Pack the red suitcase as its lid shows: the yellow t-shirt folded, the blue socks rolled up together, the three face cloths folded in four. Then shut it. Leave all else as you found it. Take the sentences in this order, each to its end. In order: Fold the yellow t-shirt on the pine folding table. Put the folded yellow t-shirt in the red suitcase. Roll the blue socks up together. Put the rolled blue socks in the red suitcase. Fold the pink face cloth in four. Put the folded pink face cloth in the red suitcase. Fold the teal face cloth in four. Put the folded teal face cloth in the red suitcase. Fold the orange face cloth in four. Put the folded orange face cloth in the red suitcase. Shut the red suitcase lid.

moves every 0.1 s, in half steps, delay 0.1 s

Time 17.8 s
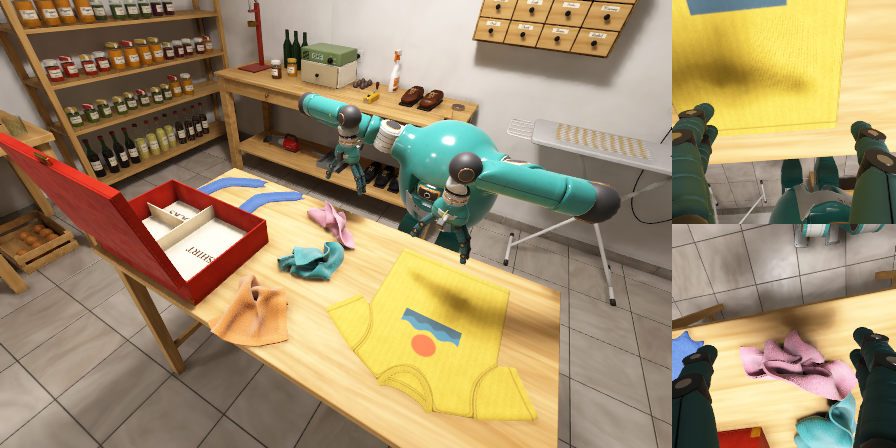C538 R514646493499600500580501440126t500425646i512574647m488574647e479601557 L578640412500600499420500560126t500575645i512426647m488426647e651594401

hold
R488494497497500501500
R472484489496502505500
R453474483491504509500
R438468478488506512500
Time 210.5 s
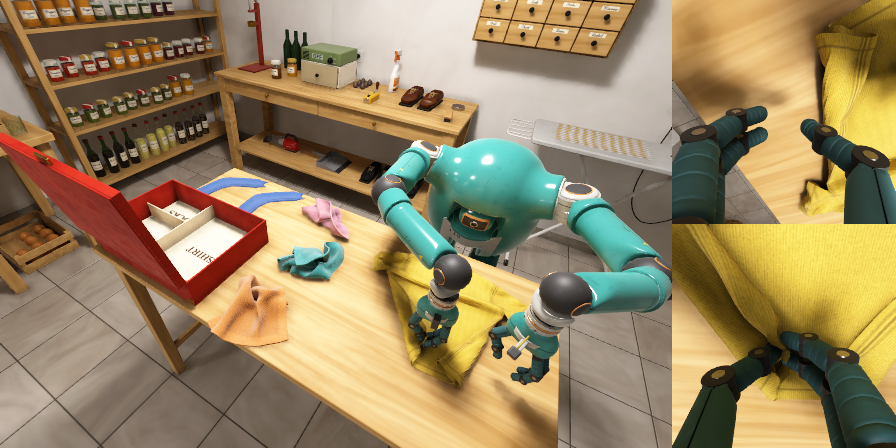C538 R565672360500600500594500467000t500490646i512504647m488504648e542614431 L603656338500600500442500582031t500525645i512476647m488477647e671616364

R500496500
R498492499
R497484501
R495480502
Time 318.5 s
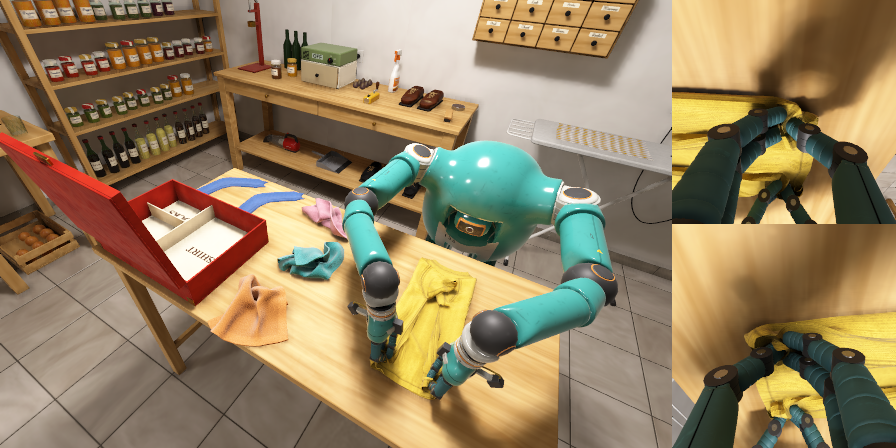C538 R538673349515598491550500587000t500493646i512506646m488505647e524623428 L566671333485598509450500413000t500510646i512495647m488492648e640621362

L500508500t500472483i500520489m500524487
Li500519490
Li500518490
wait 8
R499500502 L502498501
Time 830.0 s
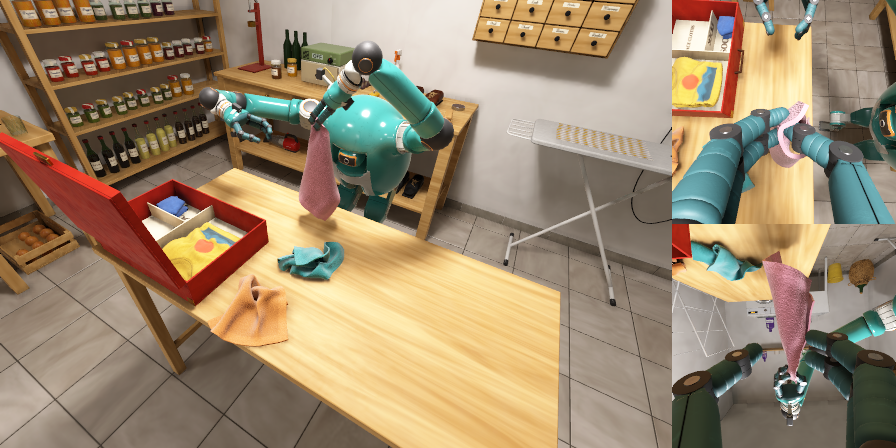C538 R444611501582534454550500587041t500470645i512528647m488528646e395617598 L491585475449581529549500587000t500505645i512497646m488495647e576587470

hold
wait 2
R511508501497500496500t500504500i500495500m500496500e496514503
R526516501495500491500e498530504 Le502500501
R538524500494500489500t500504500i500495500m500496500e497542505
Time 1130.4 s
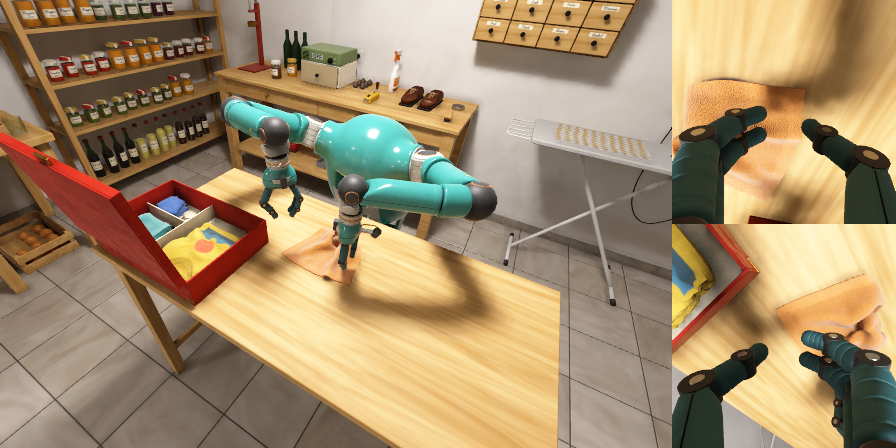C538 R469637432503600497589499546030t500476645i512524646m488522646e427589496 L516657410500600501474501403033t500526646i512476647m488475647e591603410

R510544487506474501500 L492520488
R508548488505472503500m500503501 L495520491503500499500
R507552490505472503500e510522478 L497518492504500500500
R506556492506474501500e508522482 L498518495
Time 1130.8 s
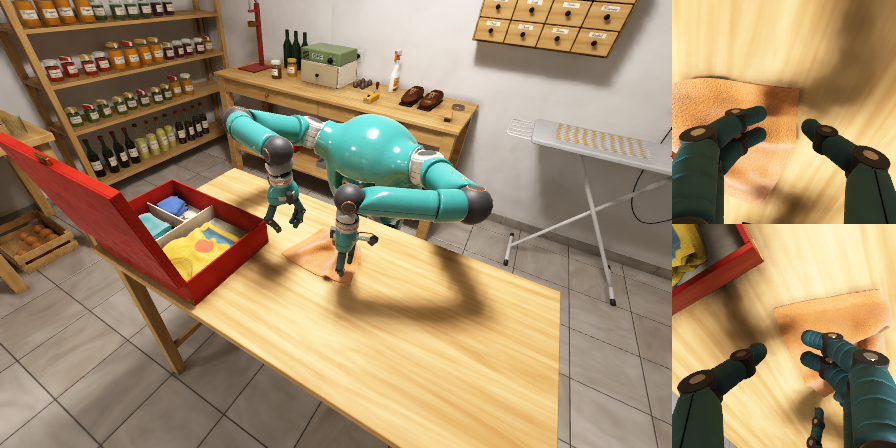C538 R471647429502600503577497563032t500475645i512524647m488524647e429595490 L515662408501600504475504403033t500526646i512476647m488475647e589606410

R505558494504476500500 L497520496503498499500
R502566496503480499500 L498522499
R502568496498486499500 L500520500
R501562498498492499500 L500516500
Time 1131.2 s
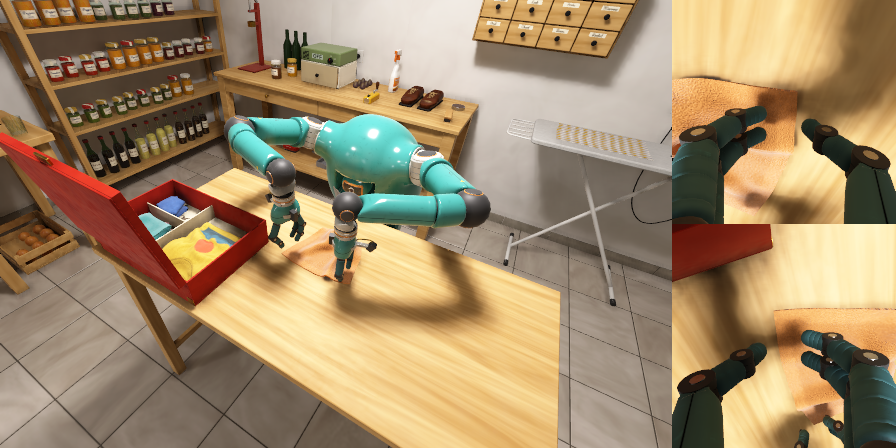C538 R472661428501600506566495575033t500474645i512524647m488524647e430601487 L514666407502600505476506403033t500526646i512476647m488475647e588608409

R502546501498494499500 L500512500
R500526500
hold
hold
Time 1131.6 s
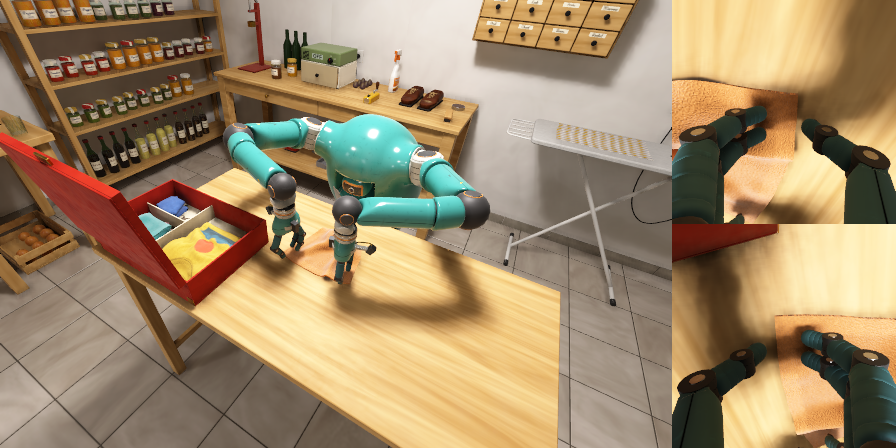C538 R472669428502600505563495577033t500474645i512524647m488524647e428606486 L514668407502600505476505403033t500526646i512476647m488475647e588609409

hold
hold
hold
R498498499
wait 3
R501504503 L500502500
R501506503 L500506500
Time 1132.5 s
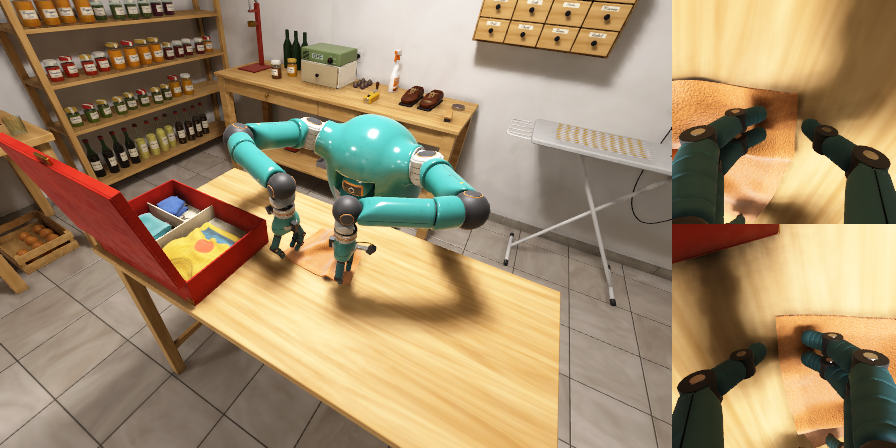C538 R472669428502600505563495577033t500474645i512524647m488524647e428606486 L514668407502600505476505403033t500526646i512476647m488475647e588609409

R501510503e499498502 L499508502
R503510504e500500500 L499510502
R503510504e501502498 L500510500
R503510504e501500498 L500508500499500502500
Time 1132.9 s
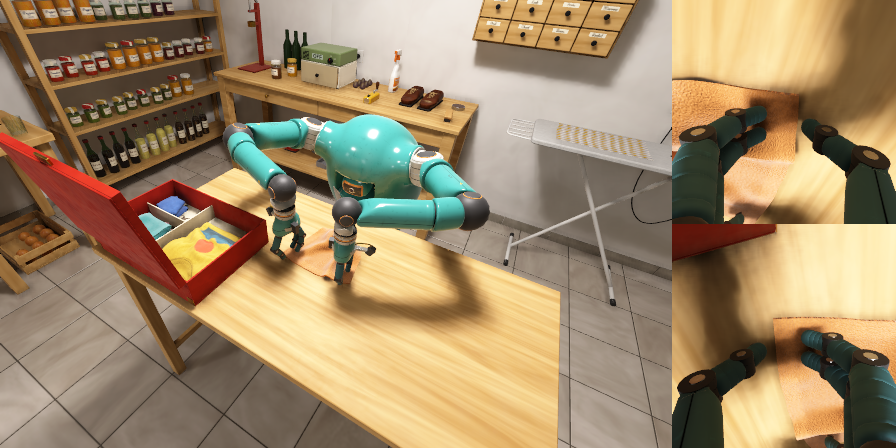C538 R473671429502600505563495577033t500474645i512524647m488524647e428607486 L514669407501600505476505403033t500526646i512476647m488475647e588610409

R503510504e501500498 L500508500
R501506503e501502498
L500504500
R500500500
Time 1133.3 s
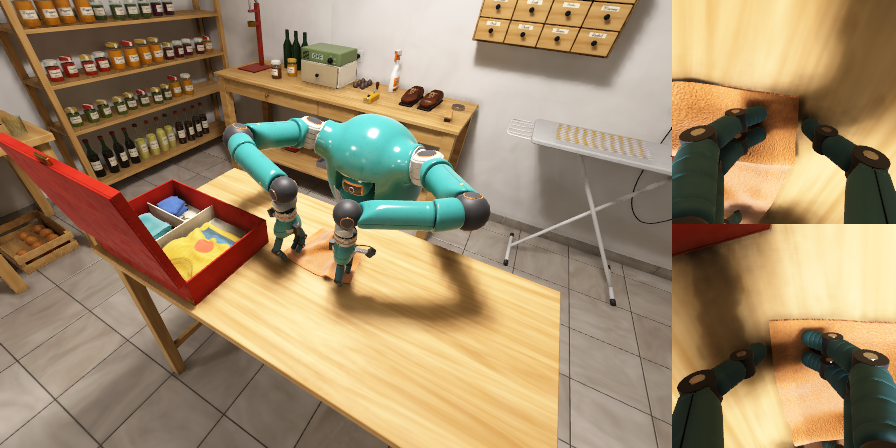C538 R473672429502600505563495577033t500474645i512524647m488524647e428607486 L514671407501600505476505403033t500526646i512476647m488475647e588610409

hold
hold
L500502500
R500504500 L500504500
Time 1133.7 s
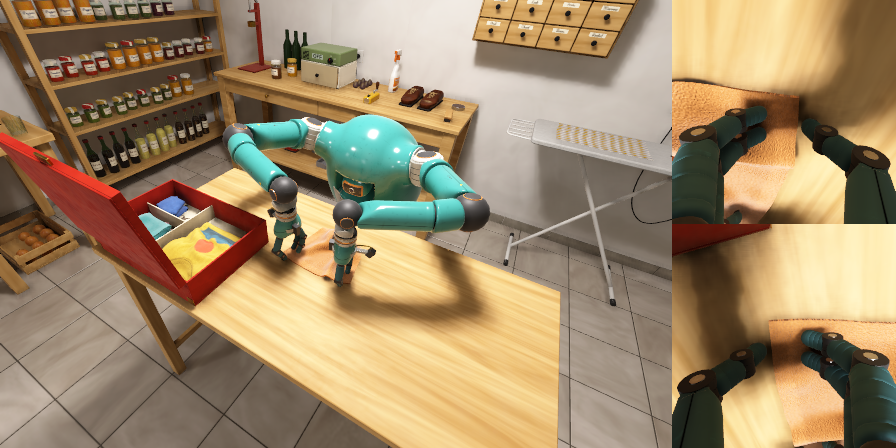C538 R473672429502600505563495577033t500474645i512524647m488524647e428607486 L514671407501600505476505403033t500526646i512476647m488475647e588611408

L500506500
R500506500 L500506500
R500506500
R500506500 L500506500
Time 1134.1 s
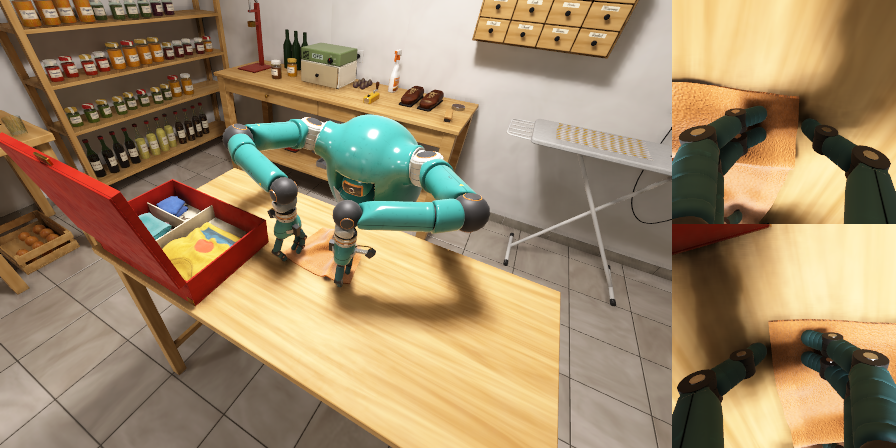C538 R473673429502600505563495577033t500474645i512524647m488524647e428607486 L514671407501600505476505403033t500526646i512476647m488475647e588611408

R500506500
Lm500501500
hold
Rm500501500
Ri500501500 Li500499500
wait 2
R500504500503500499500t500505500i500496500m500496500 Lt500495500i500504500m500505500
R503504504 L500504504
Rt500505500i500496500m500496500 L502504505503500499500t500495500i500505500m500505500
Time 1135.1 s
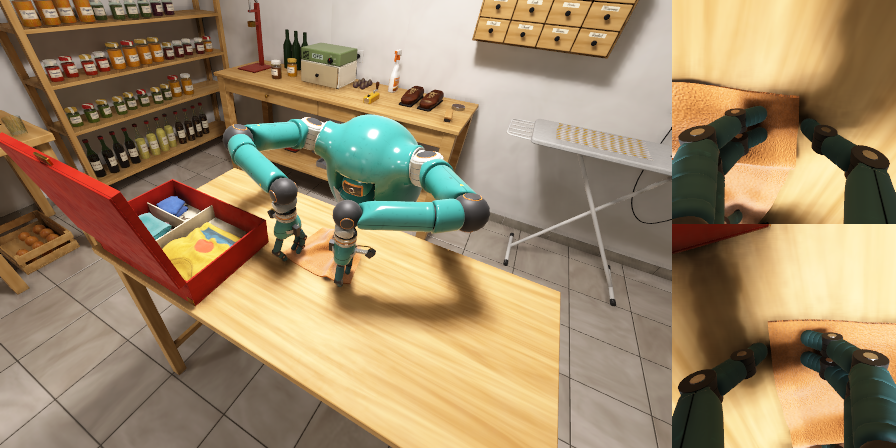C538 R473673429502600506563494577029t500476645i512523646m488523646e428608486 L514671407501600505476505403030t500524646i512477646m488477647e588611408

R502504505t500505500i500496500m500496500 L502504505t500495500i500504500m500505500
R504504506503500499500t500505500i500496500m500496500 L502504505503500499500t500495500i500504500m500505500
R504504506504500497500t500505500i500496500m500496500 L502504505503500499500t500495500i500504500m500505500
R503504504t500505500i500496501m500496501 L502504505503500499500t500495500i500504500m500505500
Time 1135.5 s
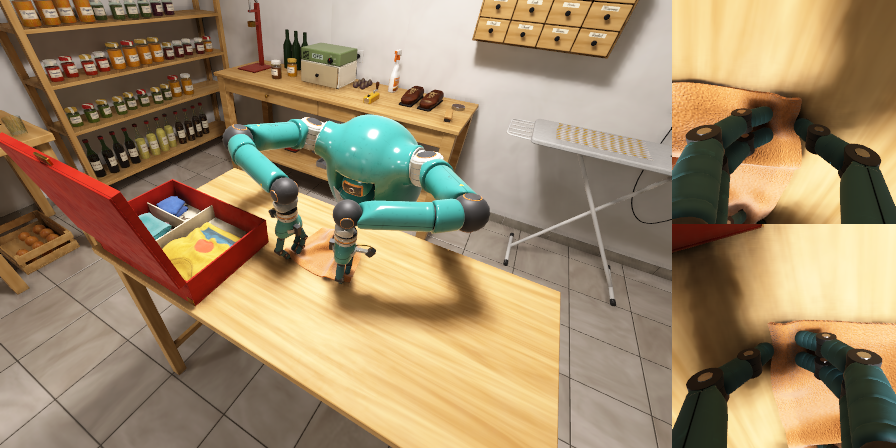C538 R474673431503600506563493577018t500482645i512518646m488517646e428608486 L514671409501600506476506403018t500518646i512482646m488483647e588611408

R503504504504500497500t500505500i500497501m500497501 L501504507503500499500t500495500i500504500m500505500
R504504506t500505500i500496500m500496500 L501504507505500498500t500495500i500504501m500505500
R504504506504500497500t500505500i500495500m500495500 L502504505505500498500t500495500i500504501m500505500
R505504504506500496500t500505500i500496500m500496500 L502504505505500498500t500495500i500504500m500505500
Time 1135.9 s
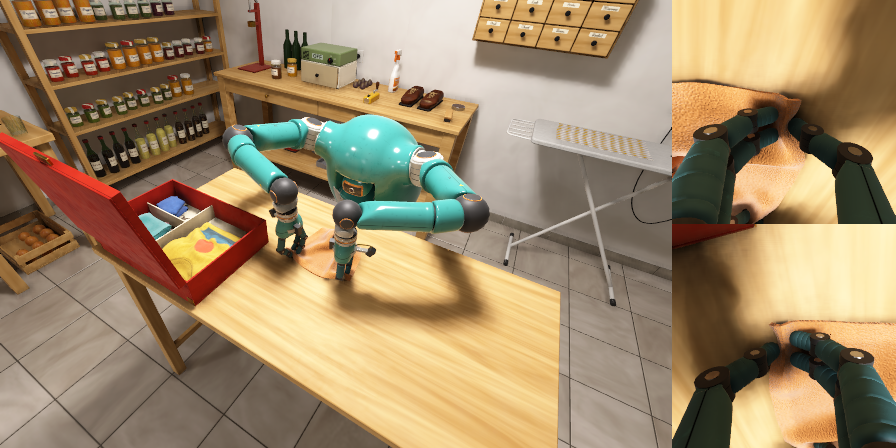C538 R475673432504600508563491577007t500488645i512513646m488512646e428608486 L515672410502600509476509403007t500512645i512487646m488488647e588611408

R503502504507500494500t500505500i500496500m500496500 L502504505507500499500t500495500i500505500m500505500
R503504504506500496500t500505500i500496500m500496500 L500506504507500499500t500495500i500504500m500505500
Rt500506500i500496500m500495500 L501506503t500494500i500505500m500505500
Rt500501499i500495500m500494500 L501506503t500499499i500506500m500506499
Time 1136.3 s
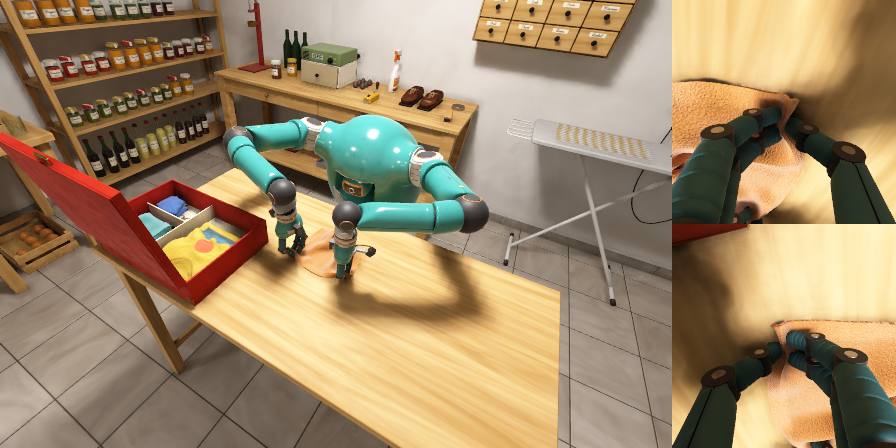C538 R476673432507599512563486577002t500491646i512510647m488510647e428609486 L515671411502599513476513404001t500509647i512490647m488492647e588612408

Ri500494499m500493499 L502506501m500508499
R499504502i500493499m500498499 L502506501i500508499m500503499
R498504499i500493499 Lt500492496i500506497m500506497
Ri500493499 L501504498t500481491i500512493m500513493
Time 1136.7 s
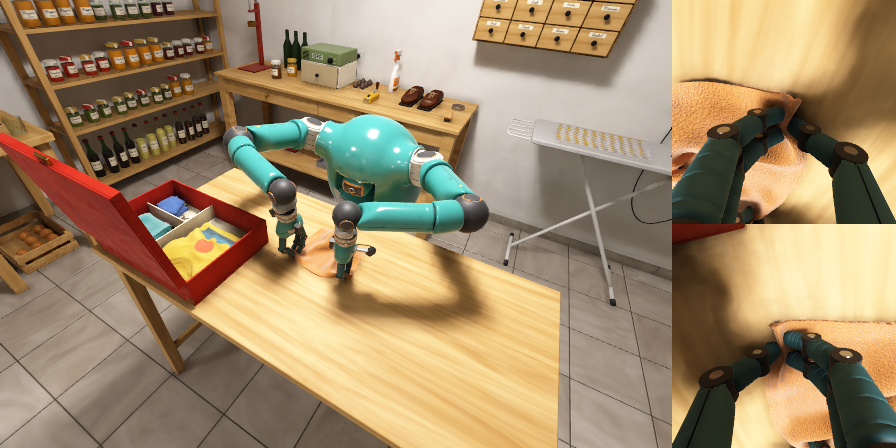C538 R476673433507599512563486577002t500488646i512506648m488509647e428609485 L515671411503599513476513404000t500511647i512494648m488494647e588612408

Rt500512495i500491496m500490496 Lt500472484i500519489m500520489
Rt500521489i500484491m500482492 Lt500470482i500521488m500522487
Rt500529483i500478487m500477488 Li500521489m500522488
hold
Ri500479488
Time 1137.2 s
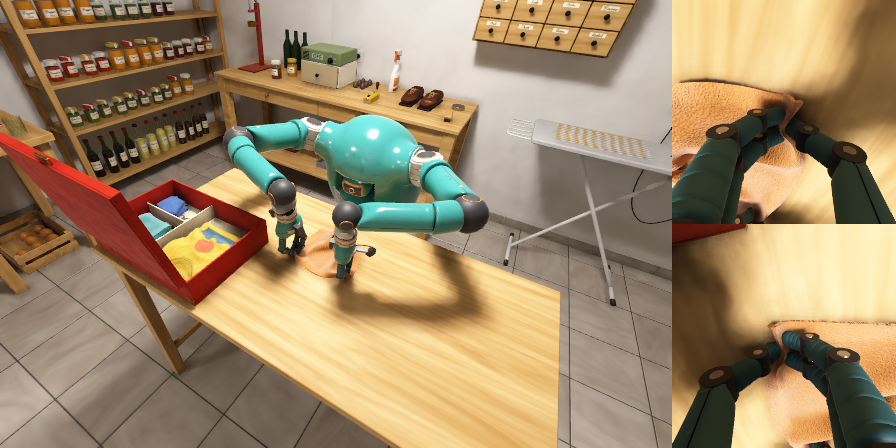C538 R476673432507599512563486577000t500490646i512505647m488507646e428609485 L515671411503599513476513404000t500509646i512494646m488495647e588612408

hold
R500496500499500502500 L500496500
R500484500496498503500 L500484500497502501500
R502470501494498504500 L502468501495506502500
R504458502494498504500 L504454502493506501500
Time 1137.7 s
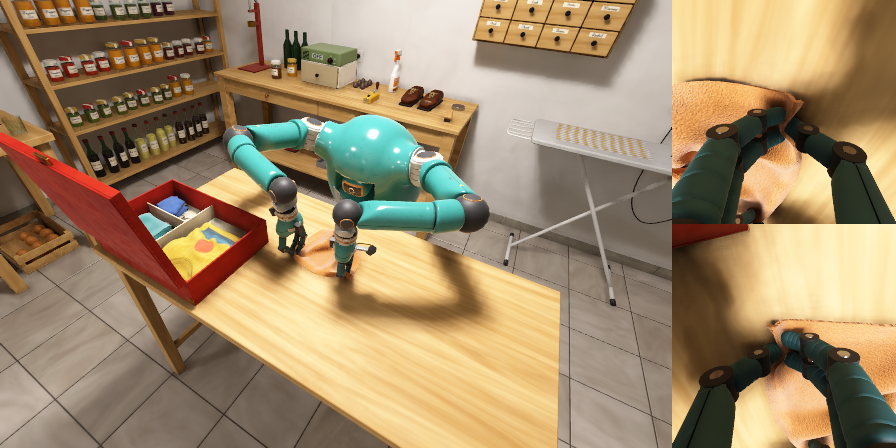C538 R476671432506599511562488577000t500490646i512505647m488507646e428608486 L515669411502599512475512404000t500509646i512494646m488495647e588611408

R505450504494496504500 L505448504493508501500
R506448507495494502500e502466510 L506450505496508500500
R507450510496494503500 L510450507496510500500
R510452511496494503500 L511450510496510500500
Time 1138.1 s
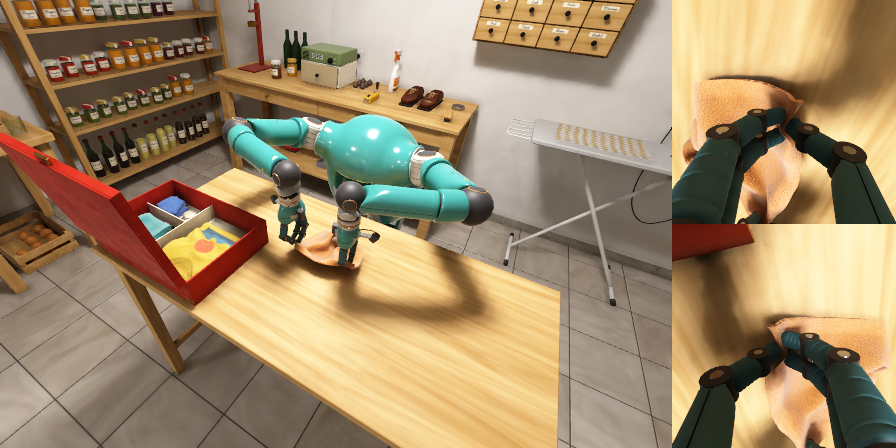C538 R477660433504600506560493580000t500490646i512505647m488507646e428602487 L516658412502600507469508405000t500509646i512494646m488495647e589606409

R510452511496494500500 L511452510497510501500
R508448511496494500500 L510452507497510501500
R505448509497494501500 L509450504496510503500
R505448504497494501500e507470508 L506450501497508501500
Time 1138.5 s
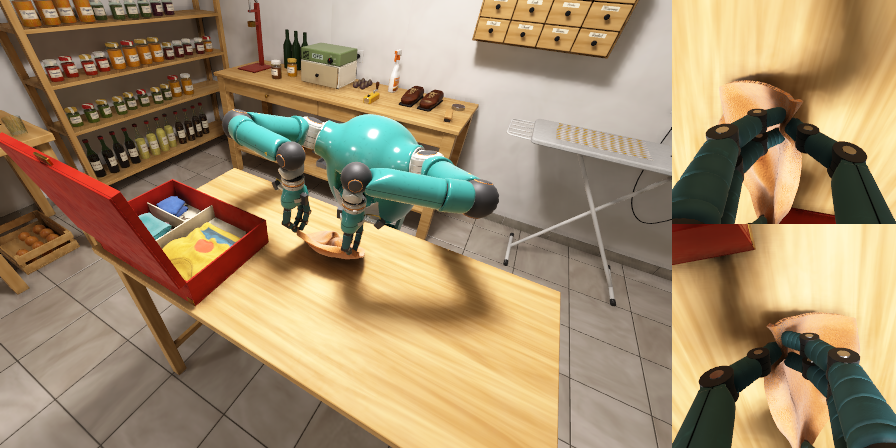C538 R478650435502600503557496582000t500490646i512505647m488507646e428597489 L519648413502600504462505408000t500509646i512494646m488495647e591602411

R504450502497496501500 L504450500497506501500
R504450502497496501500 L503450499497504501500
R502450501499496502500 L504448497497504501500
R502448501499496502500 L504448497497506501500
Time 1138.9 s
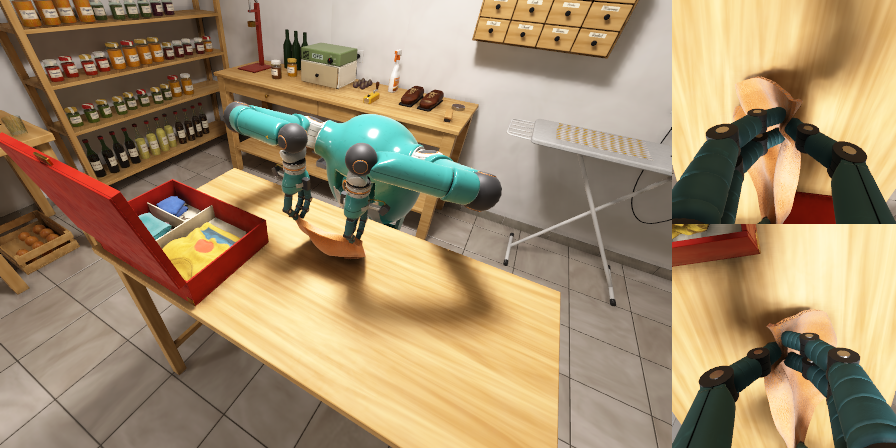C538 R479639436501600502554498584000t500490646i512505647m488507646e430591491 L520637413501600502458502409000t500509646i512494646m488495647e592598412

R502448501497496501500 L504450497497506501500e498474510
R502448501496496503500 L504450497497504501500e499470513
R501450498e515472505 L502450496497504501500e498466514
R500450496497498501500 L501450494e496468514
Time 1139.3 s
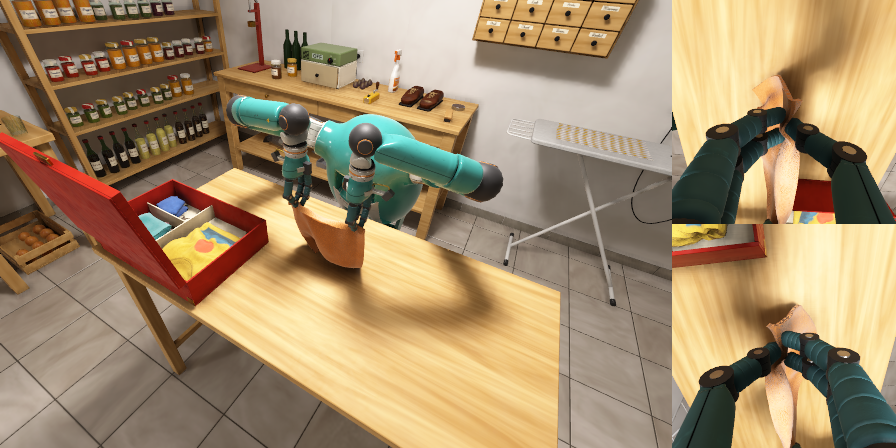C538 R479627436500600500552500586000t500490646i512505647m488507646e433587491 L521626413500600500455500411000t500509646i512494646m488495647e591592414

R497450492497496501500 L498450490497502501500e490474511
R495452487 L495452487497502501500e486476511
R494452484497496501500 L492452483497504501500e484470515
R491454481 L490454480e482472514
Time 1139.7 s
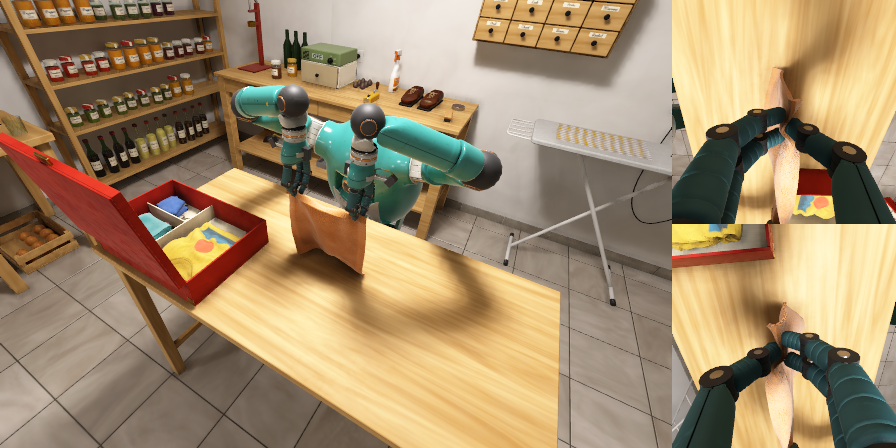C538 R479617433499600499550501587000t500490646i512505647m488507646e437582492 L520615410499600499453499412000t500509646i512494646m488495647e590586417

R491458482496498503500 L490458480497502501500e482478511
R492468485 L492468483
R495480491 L494480489497500501500
hold
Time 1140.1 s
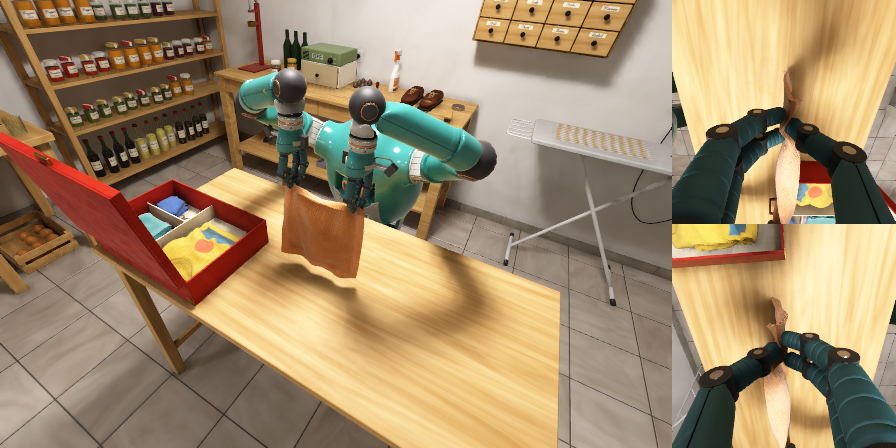C538 R477609430498600497549504587000t500490646i512505647m488507646e441579491 L518607407499600498451498413000t500509646i512494646m488495647e585581419

hold
hold
hold
hold
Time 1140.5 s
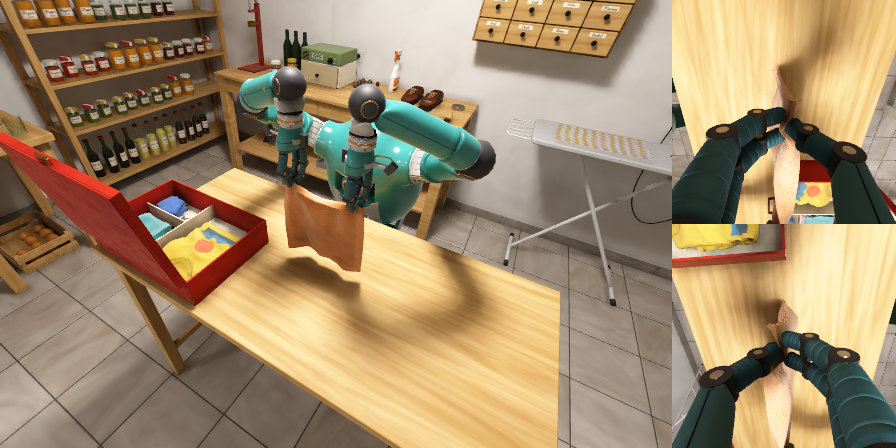C538 R477608430498600497549504587000t500490646i512505647m488507646e442578490 L518606406499600497451497413000t500509646i512494646m488495647e585581420

hold
hold
hold
hold
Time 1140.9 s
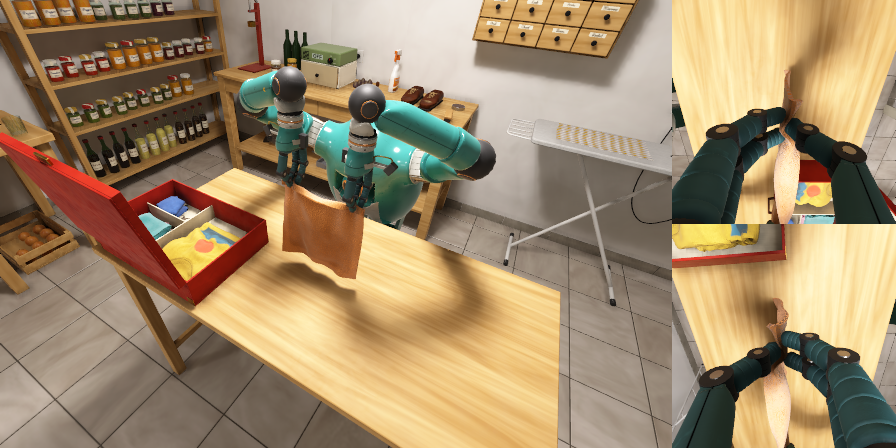C538 R477608430498600497549504587000t500490646i512505647m488507646e442578490 L518607406499600497452497413000t500509646i512494646m488495647e585581420

hold
hold
hold
hold
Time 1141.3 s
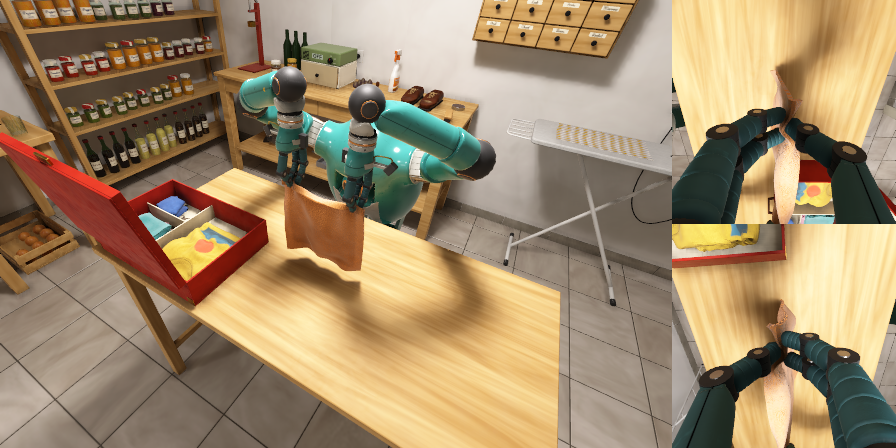C538 R477608430498600497549504587000t500490646i512505647m488507646e442578490 L518607406499600497452497413000t500509646i512494646m488495647e585581420

hold
hold
hold
hold
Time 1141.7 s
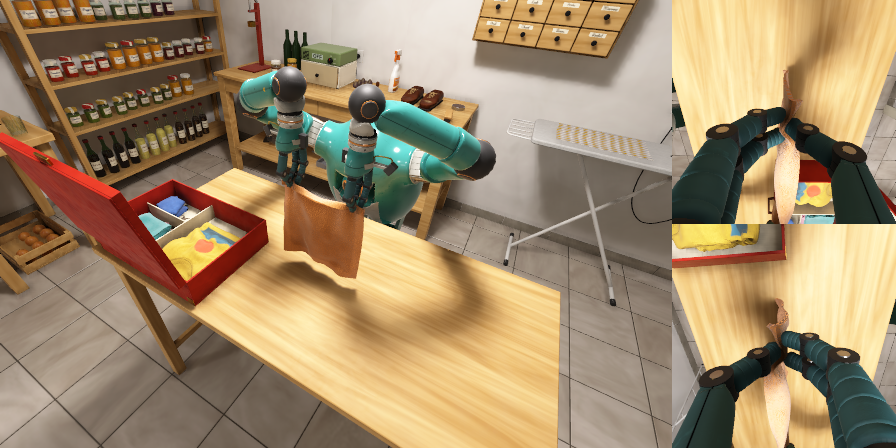C538 R477608430498600497549504587000t500490646i512505647m488507646e442578490 L518607406499600497452497413000t500509646i512494646m488495647e585581420

hold
hold
hold
hold
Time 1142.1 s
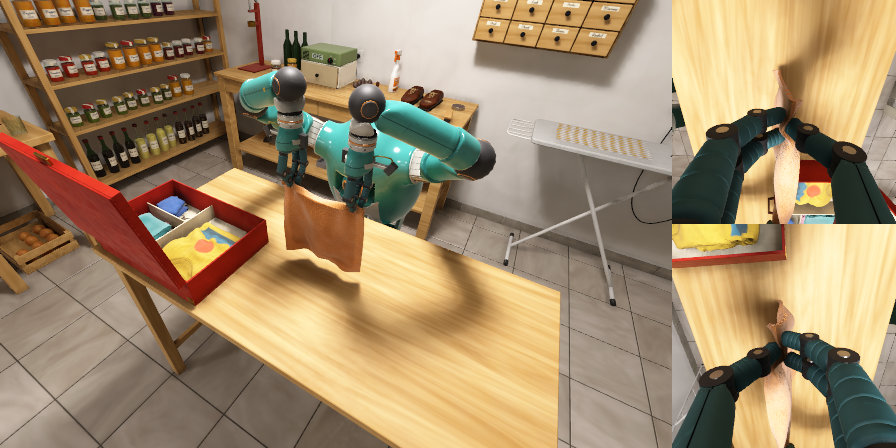C538 R477608430498600497549504587000t500490646i512505647m488507646e442578490 L518607406499600497452497413000t500509646i512494646m488495647e585581420

hold
hold
hold
hold
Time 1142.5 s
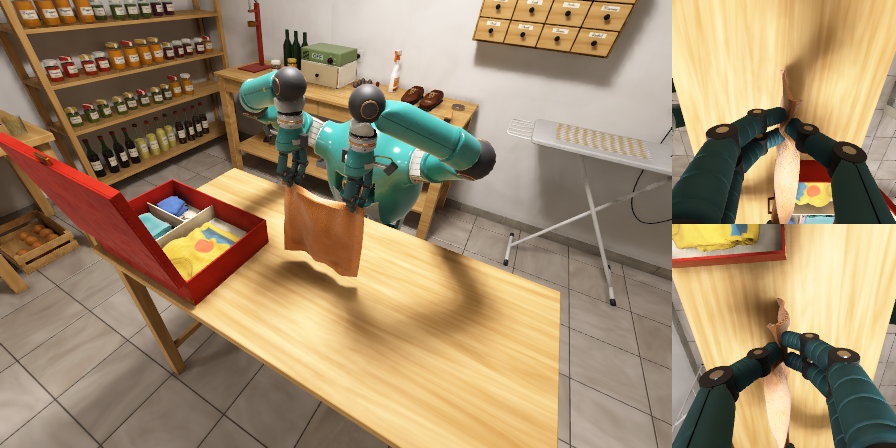C538 R477608430498600497549504587000t500490646i512505647m488507646e442578490 L518607406499600497452497413000t500509646i512494646m488495647e585581420

hold
hold
R494506493501498498500 L498506495503502499500
R489514486504498497500 L497514488
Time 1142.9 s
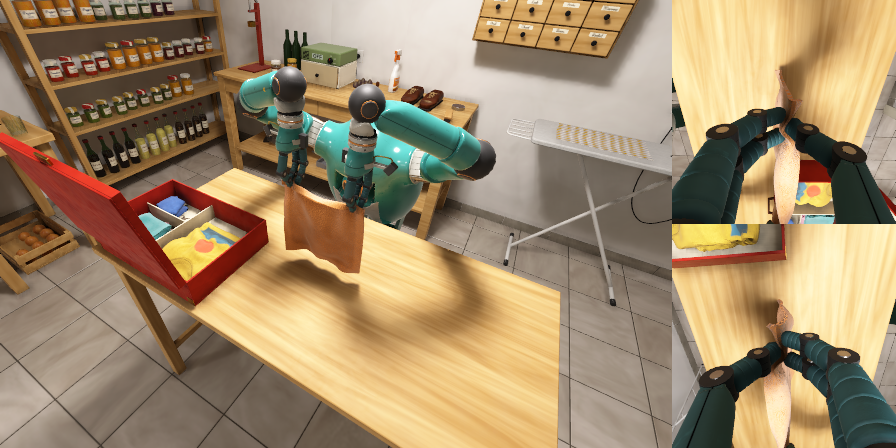C538 R477608430498600497549504587000t500490646i512505647m488507646e442578490 L518607406499600497451497413000t500509646i512494646m488495647e585581420

R489524486505500498500 L497524488504500497500
R494528493504500497500 L501530494
R500528504 L505530504503500499500
R505524513 L508524512
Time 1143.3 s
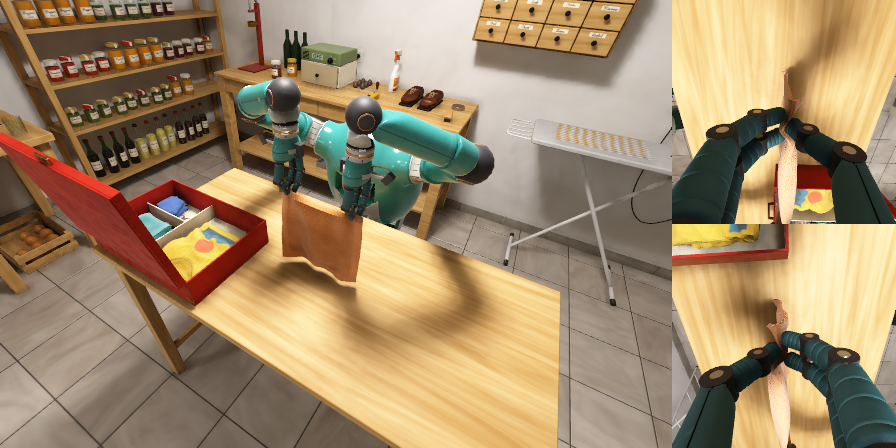C538 R475614428500600500548500588000t500490646i512505647m488507646e440582489 L518613405500600500451500413000t500509646i512494646m488495647e585584418

R511518523 L512518521
R517514530e485496513 L517514530
R518512533502500501500e487494514 L518512533
R517512530e488496512 L517510530
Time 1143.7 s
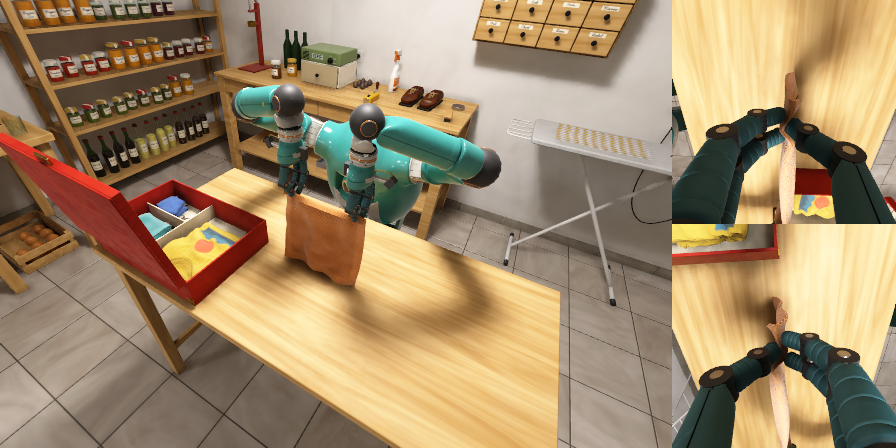C538 R478617433500600499548500588000t500490646i512505647m488507646e437582491 L520616409500600500451500413000t500509646i512494646m488495647e589585418

R516514527 L516512527
R514516526 L516516527
R514518526 L516518527
R514518526 L514520526
